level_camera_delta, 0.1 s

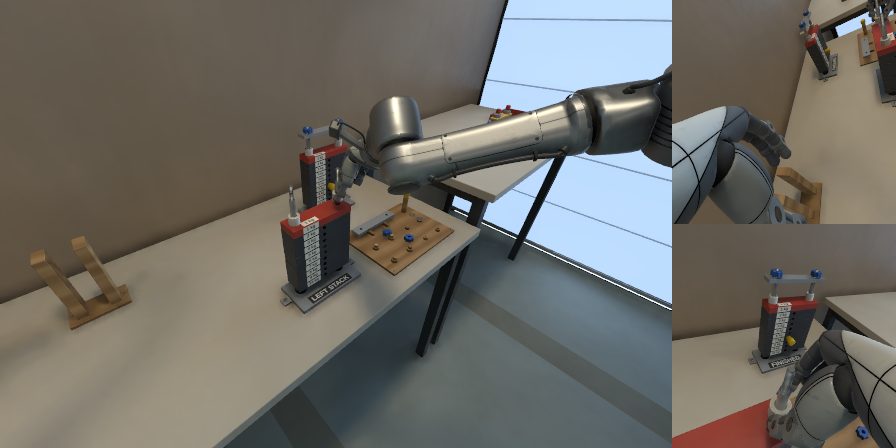R 6 327 569, -39 92 1, 7 1 100, 8, tips 16 34 134, 17 68 135, 7 48 68, -11 47 60. L -500 199 305, 1 100 -1, -24 0 -97, 62, tips 12 -12 134, 26 -90 135, 7 -90 135, -11 -43 71. Base. Head -11 36. Camera 571, 0 59 81, 100 0 0

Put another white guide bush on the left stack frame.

R500509500500500500492t502516495i502484495m500500501r500500500 L500500500500500500499t499500500i500500500m500499500r500500500 B500500500
